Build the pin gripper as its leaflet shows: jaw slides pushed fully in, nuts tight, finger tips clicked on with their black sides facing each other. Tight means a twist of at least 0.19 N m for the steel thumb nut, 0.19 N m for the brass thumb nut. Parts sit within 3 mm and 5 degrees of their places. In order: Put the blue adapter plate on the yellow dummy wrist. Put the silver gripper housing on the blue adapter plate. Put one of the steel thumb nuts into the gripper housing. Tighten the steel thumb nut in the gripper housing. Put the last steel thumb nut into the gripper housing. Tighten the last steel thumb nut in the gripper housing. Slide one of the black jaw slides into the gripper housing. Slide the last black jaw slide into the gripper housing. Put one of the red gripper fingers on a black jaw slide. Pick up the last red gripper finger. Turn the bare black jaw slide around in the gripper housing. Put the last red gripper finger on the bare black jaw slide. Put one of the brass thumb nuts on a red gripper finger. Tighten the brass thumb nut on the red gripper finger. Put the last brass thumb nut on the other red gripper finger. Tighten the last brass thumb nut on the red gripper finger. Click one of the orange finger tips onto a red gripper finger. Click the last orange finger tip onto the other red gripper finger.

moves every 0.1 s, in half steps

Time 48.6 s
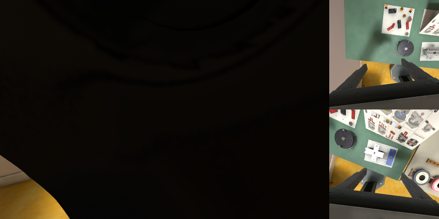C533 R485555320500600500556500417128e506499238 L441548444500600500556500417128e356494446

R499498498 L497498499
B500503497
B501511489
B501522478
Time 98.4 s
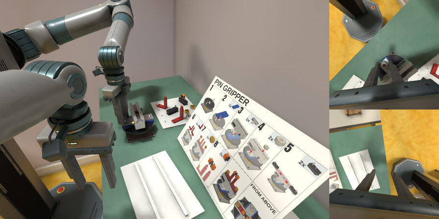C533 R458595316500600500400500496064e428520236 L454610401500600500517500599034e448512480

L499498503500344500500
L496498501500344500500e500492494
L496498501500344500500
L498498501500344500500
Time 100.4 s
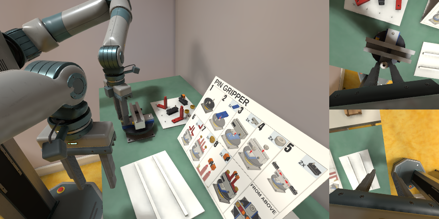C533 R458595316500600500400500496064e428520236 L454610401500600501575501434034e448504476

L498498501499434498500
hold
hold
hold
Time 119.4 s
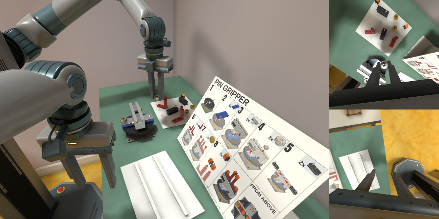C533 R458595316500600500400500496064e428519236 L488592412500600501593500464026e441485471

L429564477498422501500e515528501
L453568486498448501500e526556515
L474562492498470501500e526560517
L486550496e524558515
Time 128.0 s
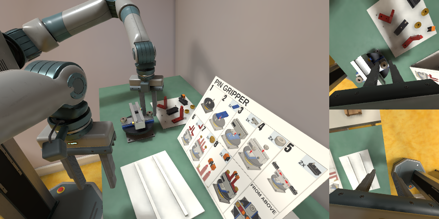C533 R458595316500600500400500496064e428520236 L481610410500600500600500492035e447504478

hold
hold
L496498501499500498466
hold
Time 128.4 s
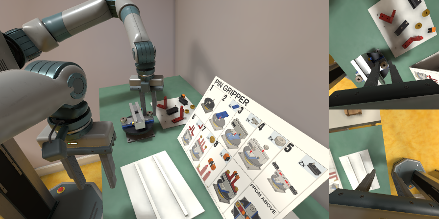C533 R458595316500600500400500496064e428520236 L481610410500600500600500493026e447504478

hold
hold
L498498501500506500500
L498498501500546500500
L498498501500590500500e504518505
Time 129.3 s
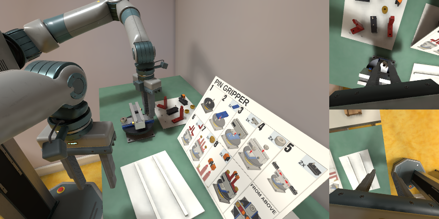C533 R458595316500600500400500496064e428520236 L481610410500600500559500420026e447508480

L498498501500656500500
L498498501500656500500e502520508
L498498501500656500500
L498498501500656500500
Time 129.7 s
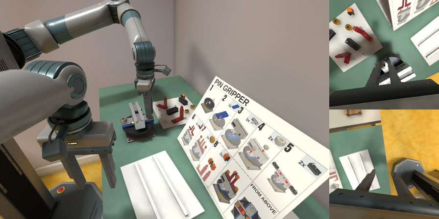C533 R458595316500600500400500496064e428520236 L481610410500600500480500402026e447511482

L498498501500656500500e504522505
L496498501500656500500
L496498501500656500500e503518503
L496498501500656500500
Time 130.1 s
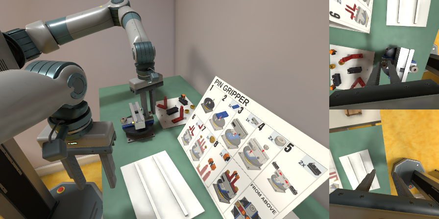C533 R458595316500600500400500496064e428519236 L481610410500600500414500448026e447514483

L496498501500656500500e501514504
L498498501500656500500
L498498501500656500500
L498498501500658500500e503516501
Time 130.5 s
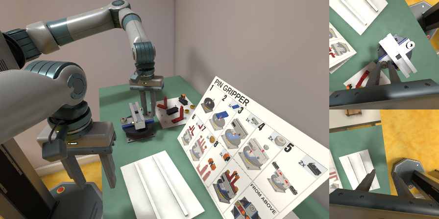C533 R458595316500600500400500496064e428520236 L481610410500600500404500529026e447517484

L498498501500658500500
L498498501500656500500
L498498501500656500500e503514501
L498498501500656500500
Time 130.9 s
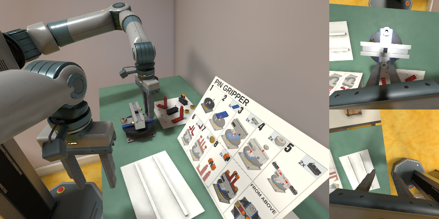C533 R458595316500600500400500496064e428520236 L481610410500600500457500590026e447519485

L498498501500656500500
L498498501500656500500e503514501
L498498501500656500500
L498498501500650500500e502508499
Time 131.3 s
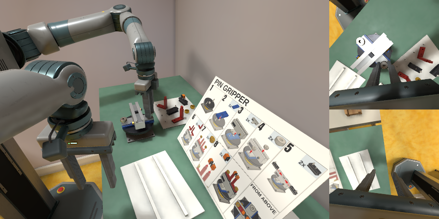C533 R458595316500600500400500496064e428519236 L481610410500600500538500592026e447521485

L498498501500610500500
L498498501500566500500
hold
hold
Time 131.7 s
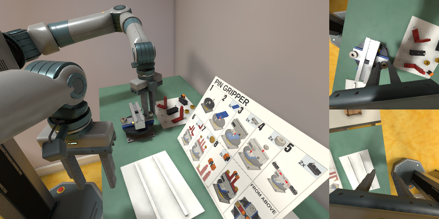C533 R458595316500600500400500496064e428520236 L481610410500600500570500572026e447521485

hold
hold
L498498501500500500510
L498498501500500500509
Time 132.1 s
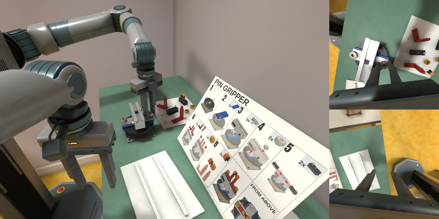C533 R458595316500600500400500496064e428520236 L481610410500600500570500571035e447521485

hold
hold
L496498501500492500500
L496498501500454500500
L498498501500408500500e501498497
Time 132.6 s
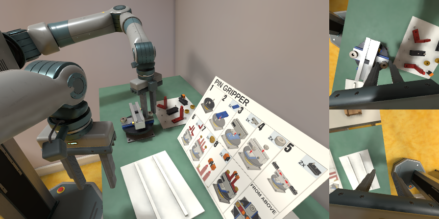C533 R458595316500600500400500496064e428520236 L481610410500600500566500575035e447521485

L498498501500372500500
L498498501500354500500e502490493
L498498501502348499500
L498498501502346499500e502488493
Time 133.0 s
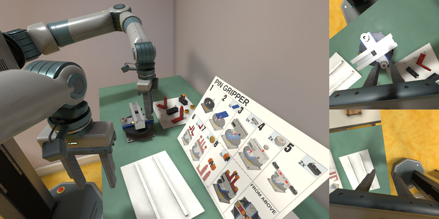C533 R458595316500600500400500496064e428520236 L481610410500600500501500600035e447520485

L498500501502344499500
L498500501500344500500e502490493
L498498501500344500500
L498498501500344500500e500484494
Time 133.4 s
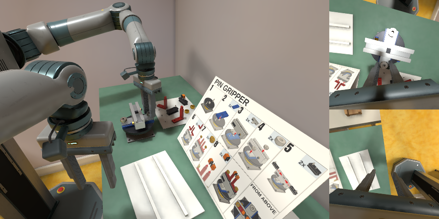C533 R458595316500600500400500496064e428519236 L481610410500600500427500568035e447518484

L498498501500344500500
L498498501500344500500
L498498501500344500500e501486491
L496498501500344500500
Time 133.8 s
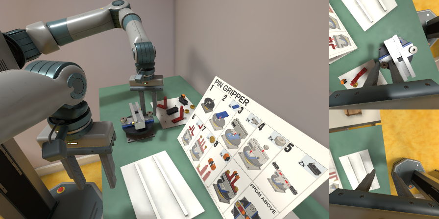C533 R458595316500600500400500496064e428520236 L481610410500600500400500491035e447516484

L498498501500344500500
L498498501500344500500e503484489
L498498501500344500500
L498498501500344500500
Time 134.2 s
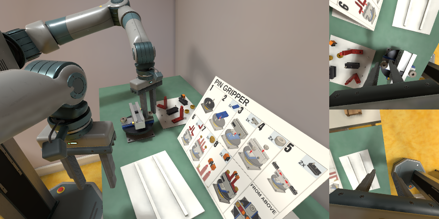C533 R458595316500600500400500496064e428519236 L481610410500600500439500421035e447513483

L498498501500344500500e502482487
L498498501500344500500
L498498501500344500500
L496498501500344500500e501480485
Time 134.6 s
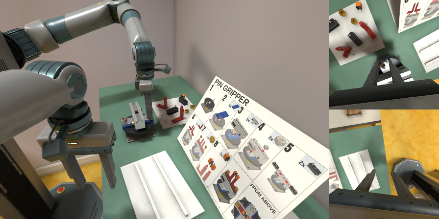C533 R458595316500600500400500496064e428519236 L481610410500600500518500402035e447510481

L498498501500344500500
L498498501500344500500
L499498503500344500500e501480485
L498498501500350500500
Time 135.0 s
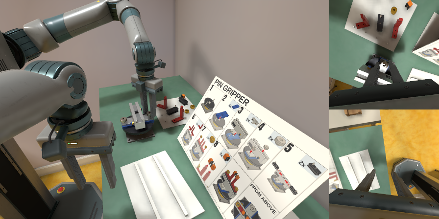C533 R458595316500600500400500496064e428520236 L481610410500600500585500447035e447507480

L498498501500390500500
L498498501500434500500
hold
hold
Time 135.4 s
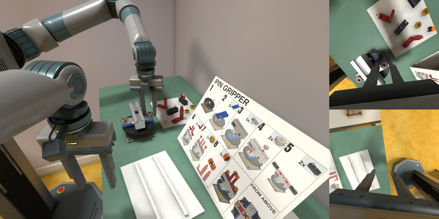C533 R458595316500600500400500496064e428519236 L481610410500600500600500492035e447505478

hold
hold
L498498501499500498466
hold
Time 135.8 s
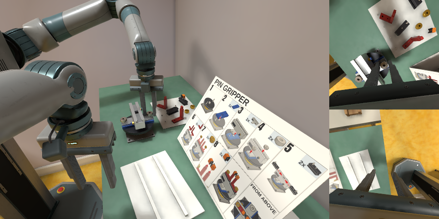C533 R458595316500600500400500496064e428519236 L481610410500600500600500494026e447505479

hold
hold
L498498501500508500500
L498498501500548500500e503510501
L498498501500592500500
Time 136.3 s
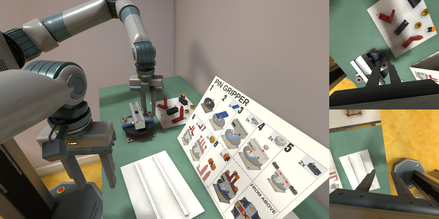C533 R458595316500600500400500496064e428519236 L481610410500600500599500488026e447505479

L498498501500628500500e502520508
L498498501500646500500
L498498501500652500500e503522510
L498498501500654500500
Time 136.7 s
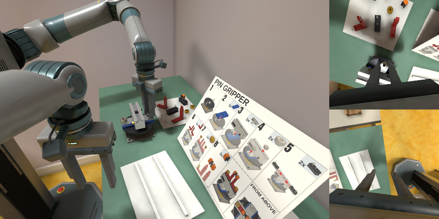C533 R458595316500600500400500496064e428520236 L481610410500600500567500426026e447508480

L496498501500656500500e502522508
L496498501500656500500
L496498501500656500500e502524508
L496498501500656500500
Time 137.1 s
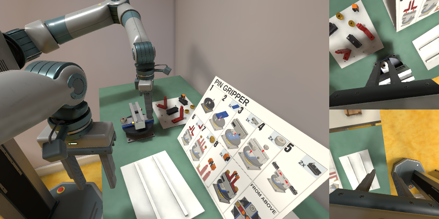C533 R458596316500600500400500496064e428520236 L481610410500600500491500400026e447512482

L496498501500656500500e503518503
L496498501500656500500
L496498501500656500500
L496498501500656500500e503520503
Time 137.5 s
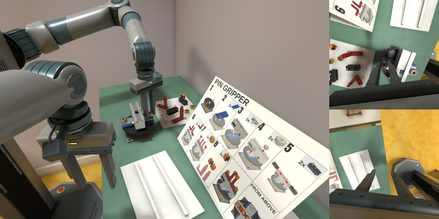C533 R458595316500600500400500496064e428520236 L481610410500600500420500440026e447514483

L496498501500656500500
L497498503500656500500e503514501
L497498503500656500500
L497498503500656500500
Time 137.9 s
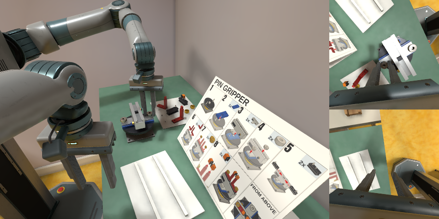C533 R458595316500600500400500496064e428519236 L481610410500600500402500519026e447517484

L499498503500656500500e504516499
L499498503500656500500
L499498503500656500500
L499498503500656500500e503510497
